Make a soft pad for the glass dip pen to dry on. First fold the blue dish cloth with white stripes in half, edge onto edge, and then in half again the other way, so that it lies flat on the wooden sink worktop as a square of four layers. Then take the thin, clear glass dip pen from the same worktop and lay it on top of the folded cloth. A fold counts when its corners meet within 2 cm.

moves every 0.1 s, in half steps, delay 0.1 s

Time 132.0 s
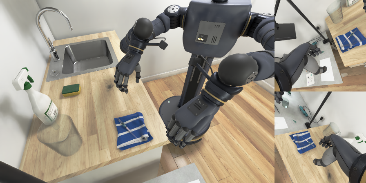C544 R491597355500600500435500424061t515509624i521585626m504584625r487585622l472587609e484594436 L530597301500600500588500547056t515488625i521418625m504418626r488417622l472416610e623563345

hold
hold
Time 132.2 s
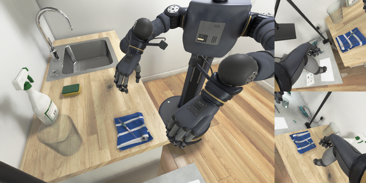C544 R491597355500600500435500424061t515509624i521585626m504584625r487585622l472587609e484594436 L530597301500600500588500547056t515488625i521418625m504418626r488417622l472416610e623563345

done
